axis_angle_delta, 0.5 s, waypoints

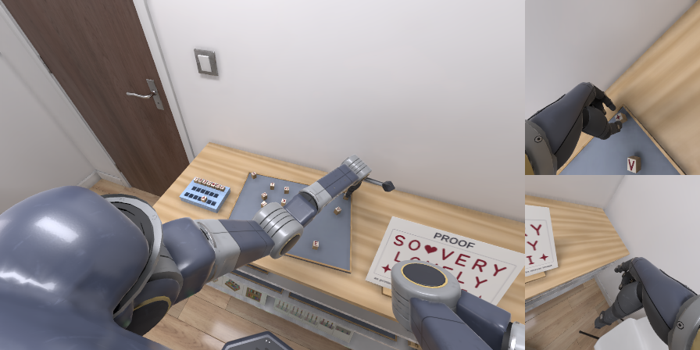R 334 -445 256, 0 0 -100, 68 -73 0, 72, tips 15 -12 123, 15 106 124, 6 44 75, -10 40 66, -22 39 60. L 712 34 57, 0 0 -100, -100 -1 0, 13, tips 15 -27 125, 16 -67 126, 7 -43 74, -10 -40 66, -21 -39 60. Base. Head 32 47. Camera 102 41 701, 57 36 -73, 53 -85 0

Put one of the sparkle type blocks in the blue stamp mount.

right position: 0.0 0.0 0.0; rotation: -0.99 0.15 -0.03 0.1; gripper: 7.2; thumb: 0.0 0.0 0.0; index: 0.0 0.0 0.0; middle: 0.0 0.0 0.0; ring: 0.0 0.0 0.0; little: 0.0 0.1 0.1
left position: 0.0 0.2 -2.5; rotation: -0.11 -0.19 0.98 0.5; gripper: 1.2; thumb: 0.0 0.1 0.0; index: -0.1 0.0 0.0; middle: 0.0 0.0 0.0; little: 0.0 0.0 0.0
base: 0.0 0.0 0.0
